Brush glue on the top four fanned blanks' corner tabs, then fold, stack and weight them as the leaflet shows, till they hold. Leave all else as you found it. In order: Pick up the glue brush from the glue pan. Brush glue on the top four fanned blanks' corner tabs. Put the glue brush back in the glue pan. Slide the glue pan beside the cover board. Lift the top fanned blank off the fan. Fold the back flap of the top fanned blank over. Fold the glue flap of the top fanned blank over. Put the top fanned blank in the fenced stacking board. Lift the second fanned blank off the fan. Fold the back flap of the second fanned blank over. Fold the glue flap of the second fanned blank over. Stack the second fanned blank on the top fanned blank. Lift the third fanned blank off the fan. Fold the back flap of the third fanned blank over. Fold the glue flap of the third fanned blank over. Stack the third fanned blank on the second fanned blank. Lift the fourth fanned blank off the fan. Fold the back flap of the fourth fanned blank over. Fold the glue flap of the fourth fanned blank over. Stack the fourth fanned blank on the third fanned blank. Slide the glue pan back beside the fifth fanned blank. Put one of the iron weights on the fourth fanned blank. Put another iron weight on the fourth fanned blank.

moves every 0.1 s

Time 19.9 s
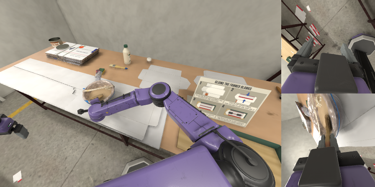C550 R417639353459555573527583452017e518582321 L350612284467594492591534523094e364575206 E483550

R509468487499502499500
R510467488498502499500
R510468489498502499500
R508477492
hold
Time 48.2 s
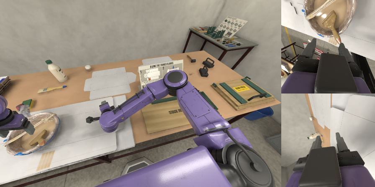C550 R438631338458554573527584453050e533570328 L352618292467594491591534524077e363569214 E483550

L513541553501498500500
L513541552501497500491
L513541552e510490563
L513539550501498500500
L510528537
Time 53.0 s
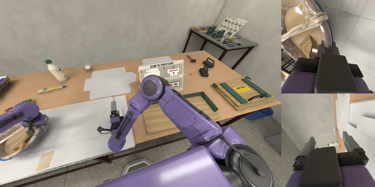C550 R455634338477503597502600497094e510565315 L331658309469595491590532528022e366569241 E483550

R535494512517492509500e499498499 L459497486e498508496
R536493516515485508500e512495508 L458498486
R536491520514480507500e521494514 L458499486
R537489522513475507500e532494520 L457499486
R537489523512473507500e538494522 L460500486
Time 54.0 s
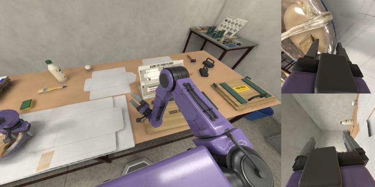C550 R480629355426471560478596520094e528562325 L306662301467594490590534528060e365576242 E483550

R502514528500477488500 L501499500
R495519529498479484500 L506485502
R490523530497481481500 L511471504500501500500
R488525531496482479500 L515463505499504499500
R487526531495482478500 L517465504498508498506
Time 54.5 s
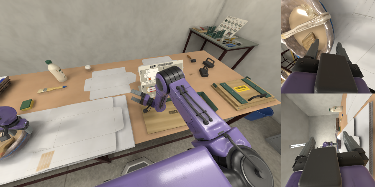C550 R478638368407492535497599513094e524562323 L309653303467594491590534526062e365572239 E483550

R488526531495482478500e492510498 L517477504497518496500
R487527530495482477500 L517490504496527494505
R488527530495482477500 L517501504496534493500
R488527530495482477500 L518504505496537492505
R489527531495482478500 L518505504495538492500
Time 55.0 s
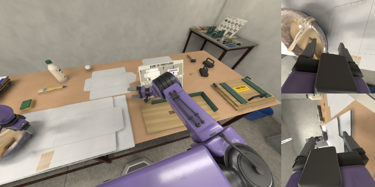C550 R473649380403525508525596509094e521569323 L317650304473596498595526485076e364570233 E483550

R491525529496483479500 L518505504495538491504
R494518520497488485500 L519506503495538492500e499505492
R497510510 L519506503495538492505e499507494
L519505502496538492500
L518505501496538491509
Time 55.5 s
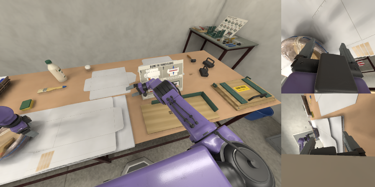C550 R471654387409540494539591510094e523581324 L324652306485599503575513435094e363572230 E483550

L518505501496538491500
L518505502495538492500
L518505503495538492500
L517505502496536492500
L513503501497526494500
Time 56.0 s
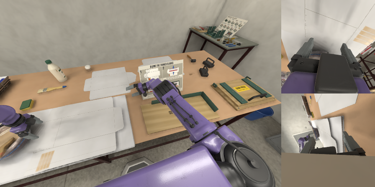C550 R471655387408540495539591510094e523581323 L332655306499600501532501405094e363573232 E483550

hold
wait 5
L500500499
hold
hold
hold
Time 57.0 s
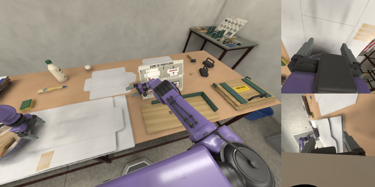C550 R471654387408540495539591510094e523581324 L333655306500600500525500403094e363573233 E483550

R499500499502504500500 L499514499
R499500499504508500500 L498529499
R498500498506512499500e488473496 L497541499
R498500498506513499500e494471497 L497542499e503516514
R499500498506513499500e499472499 L497534499
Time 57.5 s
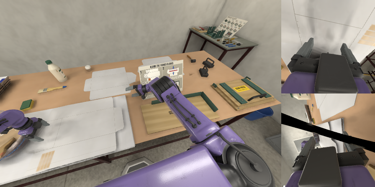C550 R470655386409540509541591511094e520574322 L332668306501600499525499403094e364576237 E483550

R500501497506512499500e503475500 L499526499
R500500497 L500518500
R500499498502504500500 L504515501
R500500499 L517510504
L534505509
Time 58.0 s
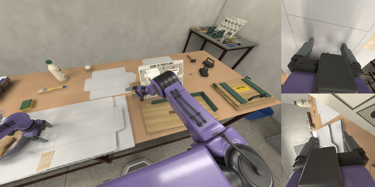C550 R470655386410540519542590511094e521567323 L334674307500600500525500403094e365580240 E483550

R500500500500500500500 L548505512
L554504514
L555505514
R499501501 L556505514
L556505513e502499507
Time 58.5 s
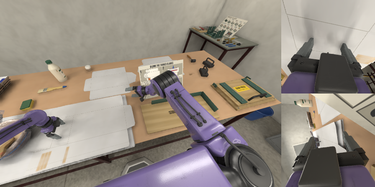C550 R470654386410540519542590511094e521567323 L354674312499600500525500403094e365576241 E483550

L554505512
L539505509
L522504505
hold
hold
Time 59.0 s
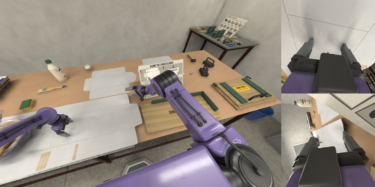C550 R470654386410540519542590511094e521567323 L366673315500600500525500403094e365575243 E483550

hold
hold
hold
hold
hold
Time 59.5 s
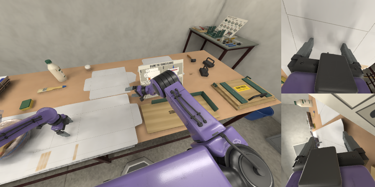C550 R470654386410540519542590511094e521567323 L366673315500600500525500403094e365575243 E483550

hold
R494516500
R489530499
R482534497
R479525496
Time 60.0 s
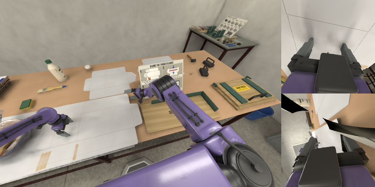C550 R466662385410540519542590511094e520573323 L366673315500600500525500403094e365575243 E483550

R475512495e499509499
R475505494e499502499
R482501496e502499501
R490499498 Le500503499
R494488498499499501500
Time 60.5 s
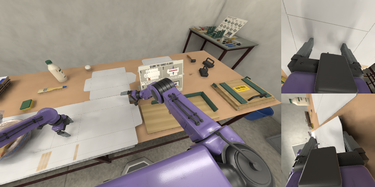C550 R459665383410540519543590511094e520577323 L366674315500600500525500403094e365576243 E483550

R493476497498498503500
R492463491496495507500
R493458484494493510500
R497458474493490512500
R504463467492488513500 L502505499
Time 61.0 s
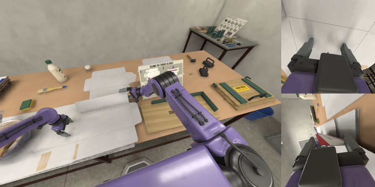C550 R458650378406532510533594509094e520567322 L366673315500600500525500403094e365576243 E483550

R509473460493488512500
R512484456494488510500
R513497454495490507500
R511508454
R509520458498496502500
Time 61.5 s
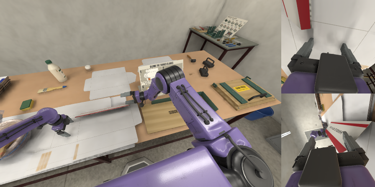C550 R462646360402521495521598506094e523561323 L366673315500600500525500403094e365576243 E483550

R507528463
R505533472
R504533480
R503524489
R503512494
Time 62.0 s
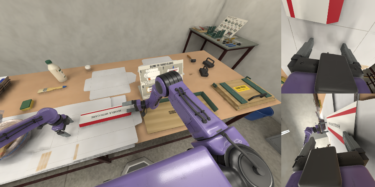C550 R464658350402520494520598506094e524568324 L366673315500600500525500403094e365576243 E483550

R514494493
R527482486
R538478475500502500500
R540483464501505499500
R538492450502509499500
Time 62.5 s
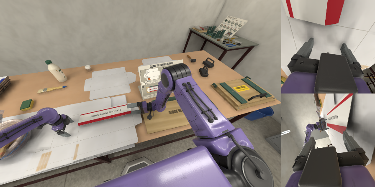C550 R477652341402521497521598506094e528560325 L366673315500600500525500403094e365576243 E483550

R536499440504513498500
R534504433504515498500
R533506432504515498500
R527512436503512499500
R519519442502509499500
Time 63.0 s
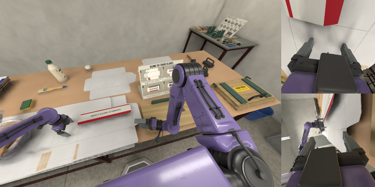C550 R490654315404523518525597507094e540559328 L366673315500600500525500403094e365576243 E483550

R509526451
R500528460
R489523473500500500500
R481516483
R475508490
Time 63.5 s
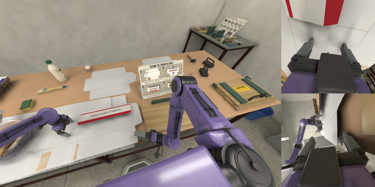C550 R488663301405523521525597507094e544577330 L366673315500600500525500403094e365576243 E483550

R474504493
R480501496
R489498498
R494488500
R493476501
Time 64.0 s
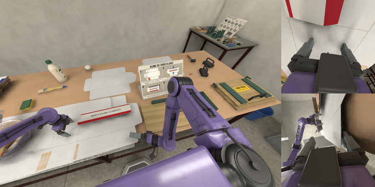C550 R482662299405523521525597506094e540578329 L366673315500600500525500403094e365576243 E483550

R488465506500500501500
R485461512500500502500
R484462522500500503500
R485466531499500503500
R486474538499500503500
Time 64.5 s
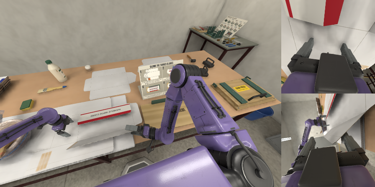C550 R476647307404521521522597506094e539561328 L366673315500600500525500403094e365576243 E483550

R487483544
R486495546500500502500
R486506547
R487518544500500501500
R488527539
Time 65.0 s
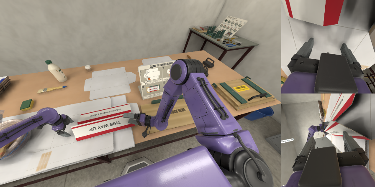C550 R471648325404518520520598505094e537555326 L366673315500600500525500403094e365576243 E483550

R491533530
R493534522
R496525513
R499512505500502499500
R506494492501507499500e503496500
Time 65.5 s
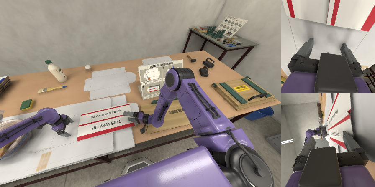C550 R469658332404518521520598505094e535565328 L366673315500600500525500403094e365576243 E483550

R513481482502513500500e510488501
R517477476502518501500
R517481476501522502500
R516492479499525502500
R515501482497528503500
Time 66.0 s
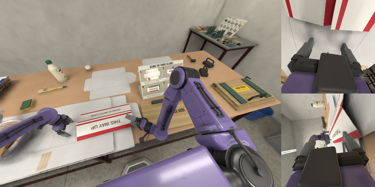C550 R476651323413517547519598501094e540565329 L366674315500600500525500403094e365576243 E483550

R515508484495530503500
R515510484494531504500
R516511484494531503500
R516511484494531503500
R516511483495530503500e503559489
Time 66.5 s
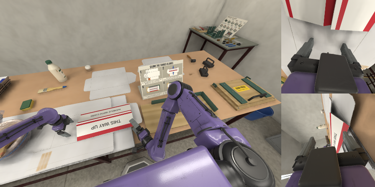C550 R482655316441518578512598486094e542586329 L366674315500600500525500403094e365576243 E483550

R516511483495529503500e516566484
R512509488496521502500e520552486
hold
hold
hold
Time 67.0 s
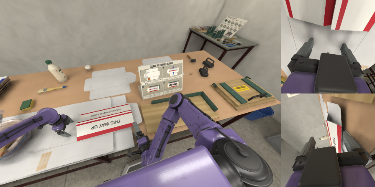C550 R486657312459520589505598480094e547603324 L366674315500600500525500403094e365576243 E483550

hold
R500500500500500500500
hold
R498505506e502501500
R495513515e504501500
R493520525e503498501
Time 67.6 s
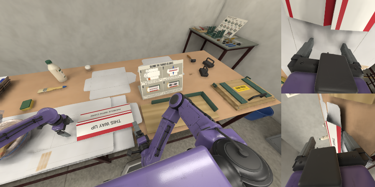C550 R485659315459520589505598480094e547603325 L367673315500600500525500403094e365576243 E483550

R492521530
R492516532
R491509533
R493503528
R495501518
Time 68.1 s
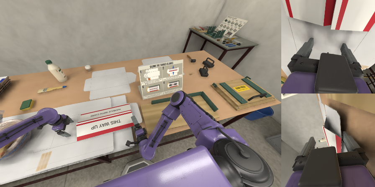C550 R482664327460520589505598480094e549601326 L367674315500600500525500403094e365576243 E483550

R496495507
R495486502
R486481498
R472484494
R458491491
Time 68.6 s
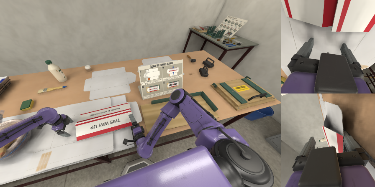C550 R479660328460521589506598480094e547598327 L366673315500600500525500403094e365576243 E483550

R449496488
R446499488
R445500487
R445500487
R445499487
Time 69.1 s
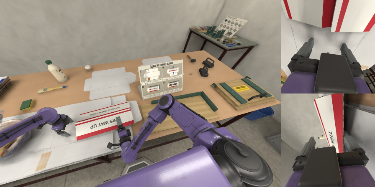C550 R455659322460520589506598480094e532603321 L366673315500600500525499403093e365576243 E483550

R454499489 L499498499
R470499493 L499482499
R487500497500500501460 L493471497
R498500499500500501460 L484465496
R502500499499500500460 L472472492
